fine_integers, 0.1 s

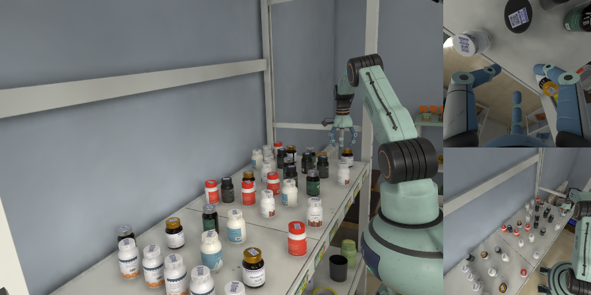R -10 -617 150, 0 1 -100, -31 -95 0, 63, tips 0 -39 147, 34 20 146, -34 20 146. Base. Camera 394 896 601, 11 -96 -27, -99 -9 -8
-1044,-61698,15048,-30963,4983,76,6281,0,-3945,14651,3417,1996,14628,-3388,1969,14605,0,0,0

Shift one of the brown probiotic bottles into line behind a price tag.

-1077,-61768,14997,-30955,4981,70,6312,0,-3909,14640,3444,2013,14632,-3348,1928,14595,-567,-1248,0
